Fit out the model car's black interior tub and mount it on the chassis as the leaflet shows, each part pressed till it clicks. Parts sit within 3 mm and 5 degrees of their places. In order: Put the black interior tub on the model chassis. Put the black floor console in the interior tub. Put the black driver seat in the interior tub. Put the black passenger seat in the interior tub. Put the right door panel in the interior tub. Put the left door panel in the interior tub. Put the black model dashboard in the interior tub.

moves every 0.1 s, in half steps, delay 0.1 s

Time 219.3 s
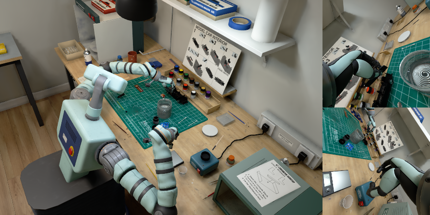C541 R524724449527596510536480591020t514517591i514562591m505536562e513737371 L524741568532594508405532507000t512465604i520455605m506456605e422725596

L536530554489466512500
L538530553489466512500
L540530553492466515500
L540530551492468515500
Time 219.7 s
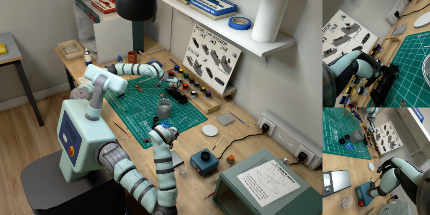C541 R524724449527596510536480591020t514517591i514562591m505536562e513737371 L532749580522597506405522480000t512465604i520455605m506456605e430726592

L540530551492468515500
L539526547492470517500
L528520533496478514500
L518510520498486507500
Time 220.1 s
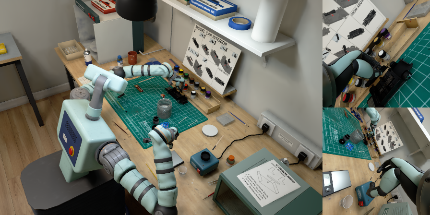C541 R524724449527596510536480591020t514517591i514562591m505536562e513737371 L541756591508600503410508456000t512465604i520455605m506456605e443726584

L508504512499492502500
hold
L498498501
L498496499500500500500
